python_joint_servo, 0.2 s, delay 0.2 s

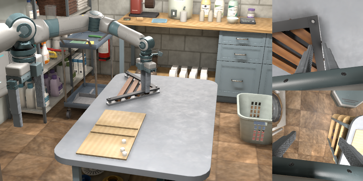R joints 120 70 -93 110 -71 110 -137, 477 -439 324, 0 0 -100, 0 100 0, 128. L joints 95 60 -109 82 95 -75 -112, 631 512 39, 0 0 -100, 73 -68 0, 28. Torso joints 737. Base. Camera 1019 -1348 815, -21 90 -38, 97 23 1
right.servo_j([2.095, 1.224, -1.622, 1.926, -1.238, 1.916, -2.384])
right.gripper.move(0.128)
left.servo_j([1.656, 1.050, -1.911, 1.427, 1.649, -1.312, -1.963])
left.gripper.move(0.028)
torso.move(0.737)
base.move(0.000, 0.000, 0.000)

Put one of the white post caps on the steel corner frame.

left.servo_j([1.669, 1.053, -1.911, 1.434, 1.653, -1.325, -1.960])
left.gripper.move(0.036)
